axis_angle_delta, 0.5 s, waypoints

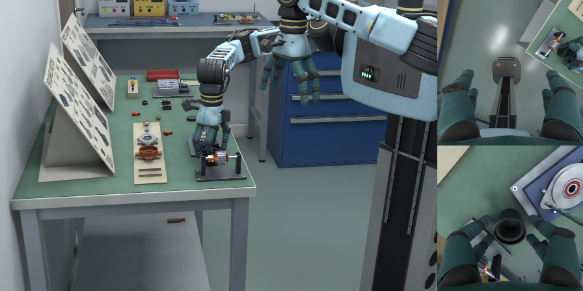R 426 -308 39, -1 0 -100, -92 -39 0, 57, tips 19 -37 131, 19 37 131, -19 37 131, -19 -37 131. L 408 -51 272, 0 0 -100, 0 -100 0, 112, tips 19 66 131, 19 -66 131, -19 -66 131, -19 66 131. Base. Camera 1297 790 657, -58 -71 -40, -78 63 2

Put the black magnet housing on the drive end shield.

right position: 0.0 0.0 -0.5; rotation: 0.05 -0.99 -0.09 0.1; gripper: 5.8; thumb: 0.0 0.0 0.0; index: 0.0 0.0 0.0; middle: 0.0 0.0 0.0; ring: 0.0 0.0 0.0
left position: 0.0 0.0 0.0; rotation: -0.62 -0.78 0.03 0.1
base: 0.0 0.0 0.0
